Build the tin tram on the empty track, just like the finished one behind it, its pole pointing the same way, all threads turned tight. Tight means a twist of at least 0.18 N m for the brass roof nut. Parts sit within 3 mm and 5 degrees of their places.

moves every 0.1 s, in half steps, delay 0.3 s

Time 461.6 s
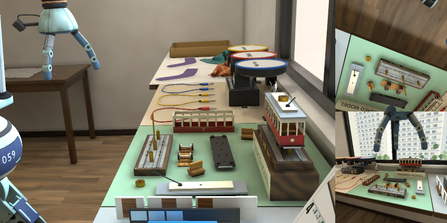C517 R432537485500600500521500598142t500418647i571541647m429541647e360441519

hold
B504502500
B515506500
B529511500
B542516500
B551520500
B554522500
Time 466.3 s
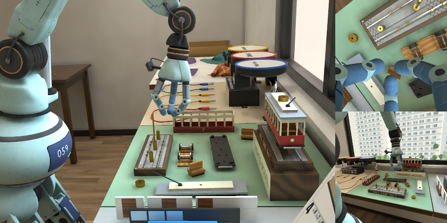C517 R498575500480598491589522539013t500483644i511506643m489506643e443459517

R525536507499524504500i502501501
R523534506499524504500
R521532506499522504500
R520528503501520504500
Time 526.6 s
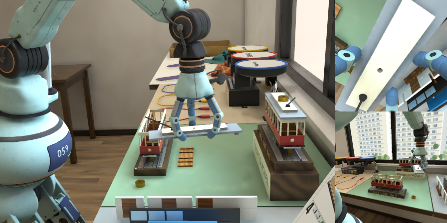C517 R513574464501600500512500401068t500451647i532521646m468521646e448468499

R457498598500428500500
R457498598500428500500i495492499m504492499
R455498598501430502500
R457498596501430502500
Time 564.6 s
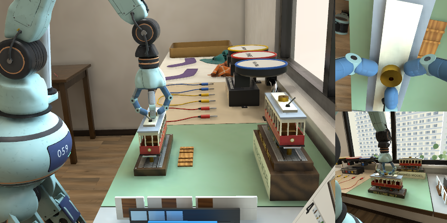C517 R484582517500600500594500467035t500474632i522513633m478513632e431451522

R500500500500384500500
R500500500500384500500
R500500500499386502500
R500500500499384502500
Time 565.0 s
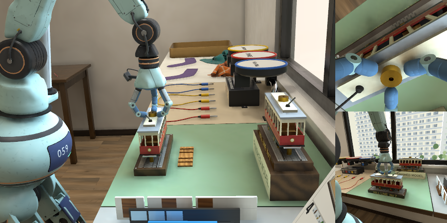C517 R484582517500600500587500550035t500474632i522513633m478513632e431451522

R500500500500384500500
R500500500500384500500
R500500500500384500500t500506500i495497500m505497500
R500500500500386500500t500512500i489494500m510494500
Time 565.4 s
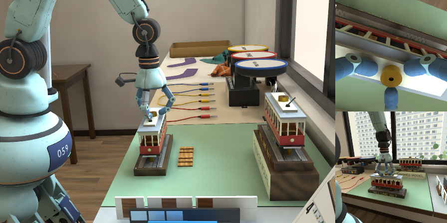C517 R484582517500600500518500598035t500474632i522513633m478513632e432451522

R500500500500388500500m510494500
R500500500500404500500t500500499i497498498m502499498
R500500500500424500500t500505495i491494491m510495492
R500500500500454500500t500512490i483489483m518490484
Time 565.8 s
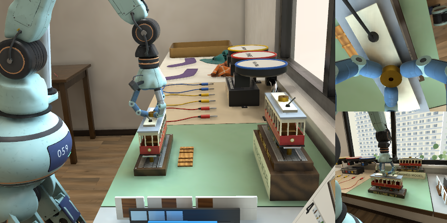C517 R484582517500600500438500578022t500481633i516510633m483510633e431451522

R502498501500488500500t500515489i480487481m521489482
R500498500500526500500
R500498500500558500500
R500498500500588500500
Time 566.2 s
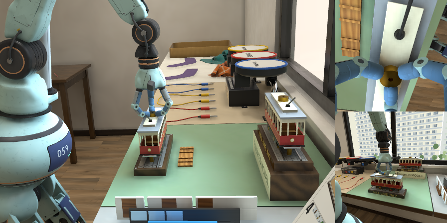C517 R484582517500600500409500542020t500482631i515509632m484509631e431451522

R500498500500608500500
R500498500500616500500
R500498500500618500500
R500498500500618500500
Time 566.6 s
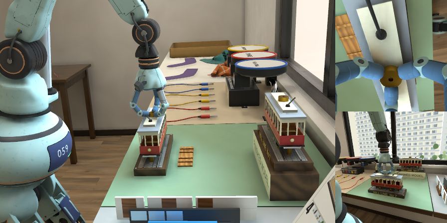C517 R484582518500600500432500573020t500482631i515509631m485509631e432451522

R500498500500618500500
R500498500500618500500
R500498500500618500500
R500498500500616500500
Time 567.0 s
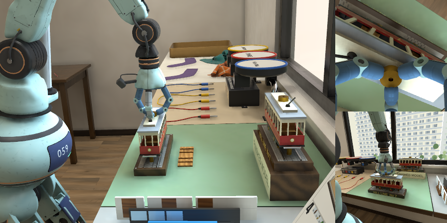C517 R484582518500600500522500598020t500482631i515509631m485509631e432451522

R500498500498618499500
R500498500498620499500
R500498500501618498500
R500498500501616498500
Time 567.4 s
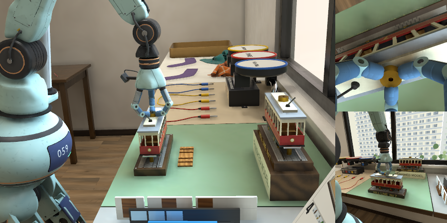C517 R484582518500600500589501546020t500482631i515509631m485509631e432451522

R500498500500616500500
R500498500500618500500
R500498500498616499500
R500498500498600499500
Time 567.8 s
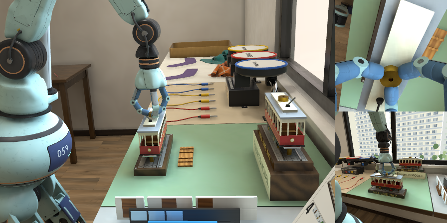C517 R484582517500600500592500461020t500482631i515509631m485509631e432451522

R500498500501578498500
R500498500501560498500
R500498500500546500500i480488483m519488484
R500498500500540500500
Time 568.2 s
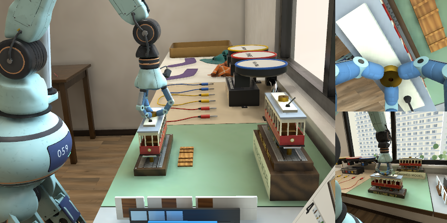C517 R484582517500600500538500407020t500482631i516509631m485509631e432451522

R500498500500540500500
R500498500500540500500
R500498500500540500500
R502498501500540500500m517486483
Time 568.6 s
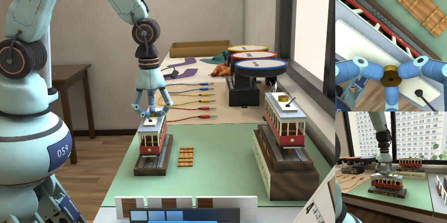C517 R484582517500600500504500400020t500482631i516508632m485510631e432451522

R502498501500538500500
R502498501500524500500i478491482
hold
hold
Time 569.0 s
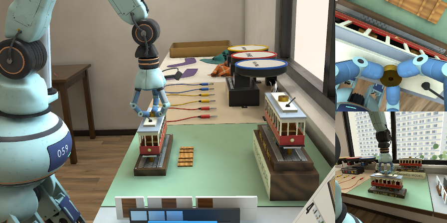C517 R484582517500600500475500403020t500481631i517507632m486511631e432451522

R502498501500516500500i477491482m516484483
R502498501500534500500
R502498501500540500500
R502498501500540500500
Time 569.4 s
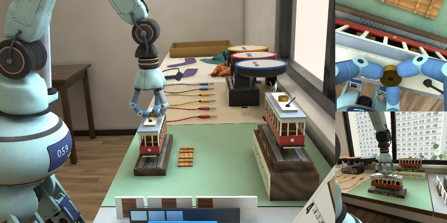C517 R484582517500600500468500405021t500481631i517506632m486511631e432451522

R500498500500540500500i476494482m516482483
R499498502500540500500
R499498502500540500500m515480482
R499498502500540500500i476497483
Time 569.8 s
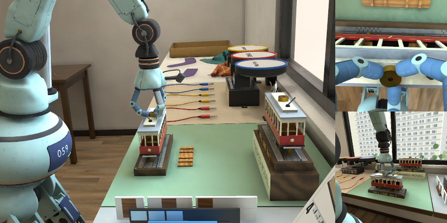C517 R484582517500600500442500418021t500481631i517504632m486513631e432451522

R499498502500540500500
R499498502500540500500m514479482
R499500502500542500500
R499500502500542500500i475498482m514478482
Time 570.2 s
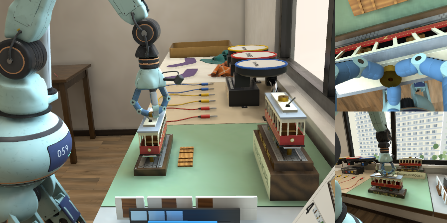C517 R484582517500600500422500438020t500481631i517504632m486512631e432451522

R500500500500540500500
R500500500500538500500
R499500502500526500500i475499482m514477481
hold
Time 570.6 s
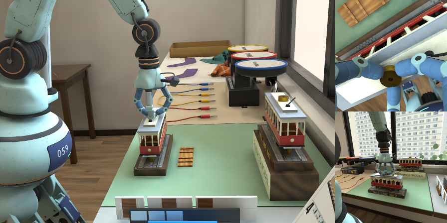C517 R484582517500600500407500463021t500481631i517504632m486512631e432451522

Ri475500483m514476481
hold
Rt500512492i480498487m513481485
R501500502t500504498i493499497m505494497
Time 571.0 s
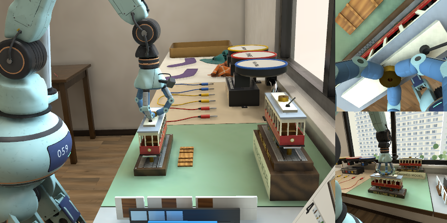C517 R484582517500600500403500477021t500481631i517504632m486513632e432451522

Rt500499500i501500500m499500500
Rt500497500i503502500m497501500
Rt500494500i504503500m495502500
Rt500492500i507507500m491502500
Rt500495501i505508501m493501501
Ri503506501m495499501
hold
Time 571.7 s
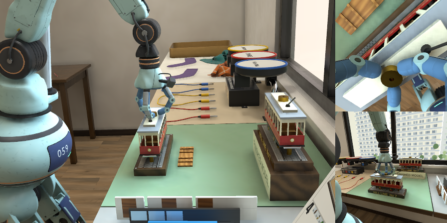C517 R484582518500600500403500477028t500477631i520506632m483514632e432451522

Ri500501500
R500496500
R500484500
R500468500t500495501i505503501m495503501
R500448500t500491507i511507512m488507512
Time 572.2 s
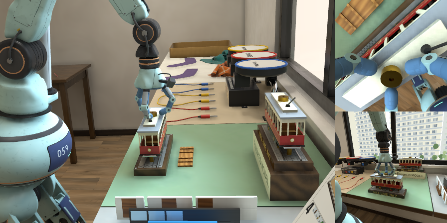C517 R484582518500600500403500477038t500473632i524513633m477514633e432451522

R500432500t500479514i518511514m481511514
R500416500
R500410500i509506504
R500416500t500496502
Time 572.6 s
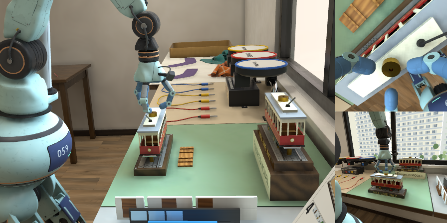C517 R484575517500600500403500477048t500469634i528516636m472516636e427449523

R500428500
R502450499t500498499i501500500
R502470499
R500486500
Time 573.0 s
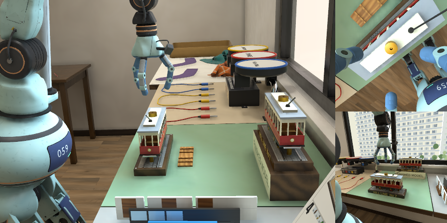C517 R484559518500600500403500477081t500452647i542524646m458525647e414444524

hold
hold
hold
hold
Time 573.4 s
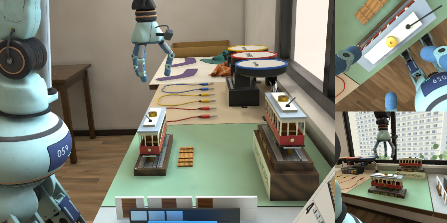C517 R484549517500600500403500477084t500450646i543525646m457525647e410443525

hold
hold
hold
hold
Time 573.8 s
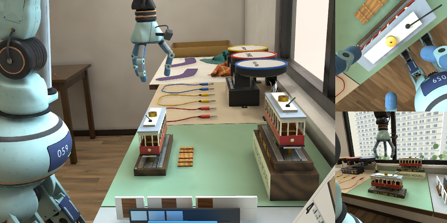C517 R484549518500600500403500477084t500450646i543525646m457525647e410443525

hold
hold
hold
hold
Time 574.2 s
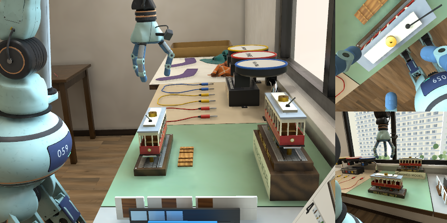C517 R484549518500600500403500477084t500450646i543525646m457525647e410443525

done
